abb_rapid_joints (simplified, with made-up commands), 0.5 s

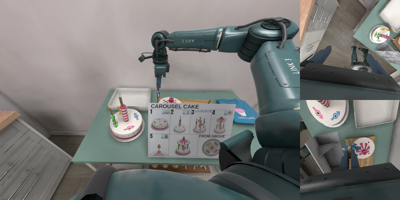R joints 117 41 -116 86 -70 85 150, 514 -244 266, -1 -1 -100, 94 -35 0, 7. L joints -30 147 49 61 132 -112 18, 458 315 538, 0 0 -100, 0 -100 0, 110. Torso joints 460. Base. Head -22 41. Camera 107 -32 556, 70 -28 -66, -37 -93 0
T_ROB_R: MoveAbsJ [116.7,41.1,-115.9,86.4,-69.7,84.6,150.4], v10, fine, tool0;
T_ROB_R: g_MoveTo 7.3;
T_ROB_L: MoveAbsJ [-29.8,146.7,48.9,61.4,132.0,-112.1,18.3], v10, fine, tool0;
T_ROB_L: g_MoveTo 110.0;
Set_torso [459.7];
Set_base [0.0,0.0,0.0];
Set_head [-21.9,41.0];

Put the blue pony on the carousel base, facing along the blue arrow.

T_ROB_R: MoveAbsJ [111.2,25.9,-111.2,83.2,-69.4,81.9,142.5], v300, fine, tool0;
T_ROB_R: g_MoveTo 6.3;
T_ROB_L: MoveAbsJ [-29.7,146.7,48.9,61.5,132.1,-112.1,18.4], v10, fine, tool0;
Set_base [0.0,-0.1,0.0];
